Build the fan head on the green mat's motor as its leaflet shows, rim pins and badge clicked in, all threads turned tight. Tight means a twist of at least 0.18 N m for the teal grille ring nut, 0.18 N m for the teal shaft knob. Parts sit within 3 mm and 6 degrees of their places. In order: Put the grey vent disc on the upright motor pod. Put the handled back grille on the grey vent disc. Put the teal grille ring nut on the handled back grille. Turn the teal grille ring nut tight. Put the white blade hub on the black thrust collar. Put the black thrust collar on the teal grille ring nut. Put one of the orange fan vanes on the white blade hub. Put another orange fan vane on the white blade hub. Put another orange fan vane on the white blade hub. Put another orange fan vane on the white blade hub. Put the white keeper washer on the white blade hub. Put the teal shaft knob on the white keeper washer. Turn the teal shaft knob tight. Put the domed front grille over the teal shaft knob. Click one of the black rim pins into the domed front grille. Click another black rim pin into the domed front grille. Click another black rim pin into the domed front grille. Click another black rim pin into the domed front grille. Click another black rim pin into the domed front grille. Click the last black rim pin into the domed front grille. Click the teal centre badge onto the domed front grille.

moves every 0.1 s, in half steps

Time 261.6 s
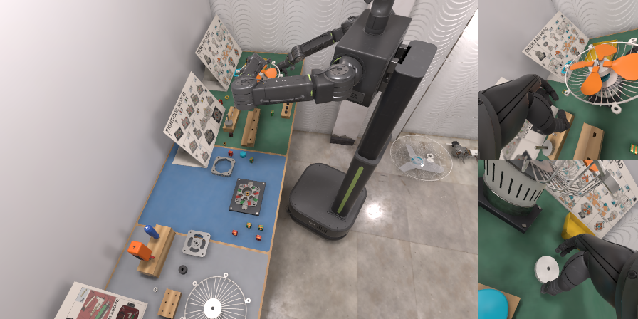C555 R542774593499600501408499539064t513501605i520578606m505578606r491533556l482533550e630694578 L497723526510599509565500424012t514478590i515444592m505463562r492466555l482466549e496660431

R500508497
R500518497
R500526497
R502526499
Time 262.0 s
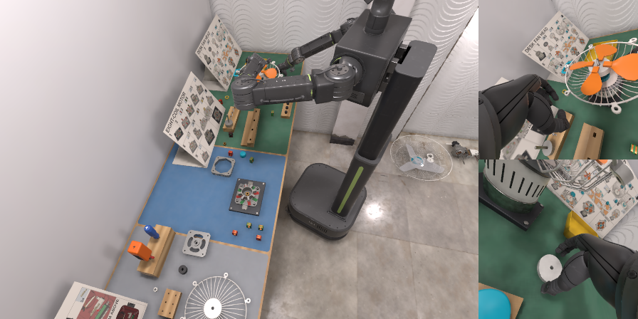C555 R542777593499600501408499539064t513501605i520578606m505578606r491533556l482533550e629695577 L497723526510599509565500424012t514478590i515444592m505463562r492466555l482466549e496660431

R502518499
hold
Rt500499500i500502500
Rt500505500i499500500m500497500r500500499l500500499
Rt500511500i499496500m500494499r500500498l500500498
